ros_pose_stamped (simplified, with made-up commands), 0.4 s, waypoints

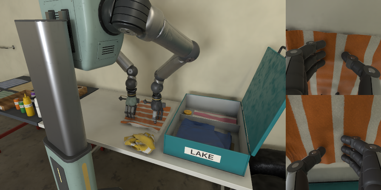R 457 -88 23, 2 0 -100, 96 29 2, 32, tips 0 -25 145, 23 24 146, 0 24 146, -23 24 146. L 406 82 21, -2 -1 -100, 96 28 -2, 32, tips 0 26 145, 23 -24 146, 0 -24 146, -23 -24 146. Base. Camera -384 -642 648, 72 57 -41, 62 -79 -1
right_pose: {position: {x: 0.4571, y: -0.0879, z: 0.0228}, orientation: {x: 0.598, y: 0.802, z: 0.007, w: 0.006}}
right_gripper: {position: 0.0315}
right_thumb: {thumb_x: 0.0000, thumb_y: -0.0254, thumb_z: 0.1449}
right_index: {index_x: 0.0230, index_y: 0.0239, index_z: 0.1465}
right_middle: {middle_x: 0.0000, middle_y: 0.0239, middle_z: 0.1464}
right_ring: {ring_x: -0.0230, ring_y: 0.0236, ring_z: 0.1462}
left_pose: {position: {x: 0.4064, y: 0.0822, z: 0.0214}, orientation: {x: -0.600, y: -0.800, z: 0.009, w: 0.003}}
left_gripper: {position: 0.0320}
left_thumb: {thumb_x: 0.0000, thumb_y: 0.0260, thumb_z: 0.1449}
left_index: {index_x: 0.0230, index_y: -0.0239, index_z: 0.1465}
left_middle: {middle_x: 0.0000, middle_y: -0.0237, middle_z: 0.1462}
left_ring: {ring_x: -0.0230, ring_y: -0.0241, ring_z: 0.1462}
base: {forward: 0.0000, left: 0.0000, turn_left: 0.000}

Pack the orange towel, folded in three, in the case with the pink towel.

right_pose: {position: {x: 0.4554, y: -0.0889, z: 0.0134}, orientation: {x: 0.601, y: 0.799, z: 0.009, w: 0.010}}
right_gripper: {position: 0.0316}
right_thumb: {thumb_x: 0.0000, thumb_y: -0.0257, thumb_z: 0.1451}
right_index: {index_x: 0.0230, index_y: 0.0233, index_z: 0.1469}
right_middle: {middle_x: 0.0000, middle_y: 0.0238, middle_z: 0.1467}
right_ring: {ring_x: -0.0230, ring_y: 0.0237, ring_z: 0.1461}
left_pose: {position: {x: 0.4063, y: 0.0813, z: 0.0127}, orientation: {x: -0.600, y: -0.800, z: 0.010, w: 0.006}}
left_gripper: {position: 0.0318}
left_thumb: {thumb_x: 0.0000, thumb_y: 0.0257, thumb_z: 0.1446}
left_index: {index_x: 0.0230, index_y: -0.0242, index_z: 0.1466}
left_middle: {middle_x: 0.0000, middle_y: -0.0238, middle_z: 0.1462}
left_ring: {ring_x: -0.0230, ring_y: -0.0242, ring_z: 0.1461}
base: {forward: -0.0001, left: 0.0001, turn_left: 0.000}
